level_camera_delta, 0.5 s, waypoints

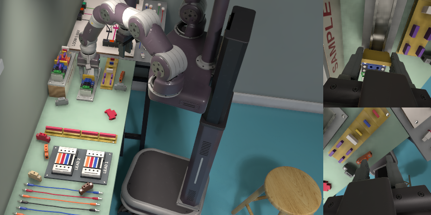R -40 1255 1554, 0 100 0, 59 0 81, 37. L -197 1319 1435, 0 100 0, 100 0 -8, 56. Base. Camera 1378, 8 72 69, 99 -11 0

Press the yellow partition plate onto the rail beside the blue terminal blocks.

R500500500 L499500499500500500515 B500500500
